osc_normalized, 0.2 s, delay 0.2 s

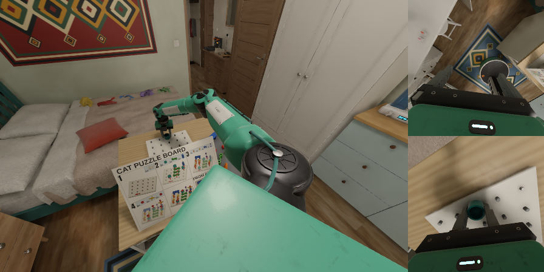R 721 -497 39, 1 1 -100, -71 -70 -1, 39. L 519 460 447, 0 0 -100, 0 -100 0, 110. Base. Head -55 43. Camera 104 -68 696, 42 -60 -68, -82 -57 0

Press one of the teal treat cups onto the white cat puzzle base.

[-0.004, 0.004, -0.002, 0.000, 0.000, 0.000, -0.01, -0.003, 0.000, 0.001, 0.000, 0.000, 0.000, -1.00, 0.000, 0.000, 0.000, 0.000, 0.000]
